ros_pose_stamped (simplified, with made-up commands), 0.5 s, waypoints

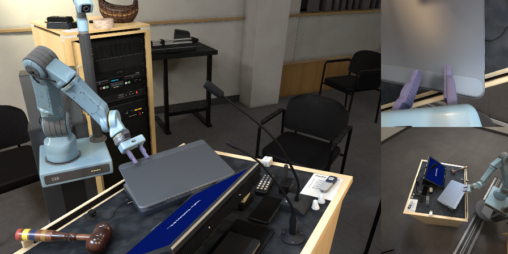R 493 264 997, 73 30 -62, 36 -93 -3, 43. Base. Camera 1557 42 1645, -83 35 -43, 39 92 0
pose: {position: {x: 0.4926, y: 0.2638, z: 0.9966}, orientation: {x: -0.886, y: -0.156, z: -0.426, w: 0.095}}
gripper: {position: 0.0430}
base: {forward: 0.0000, left: 0.0000, turn_left: 0.000}

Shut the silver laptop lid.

pose: {position: {x: 0.4908, y: 0.2662, z: 0.9518}, orientation: {x: -0.898, y: -0.162, z: -0.399, w: 0.089}}
gripper: {position: 0.0426}
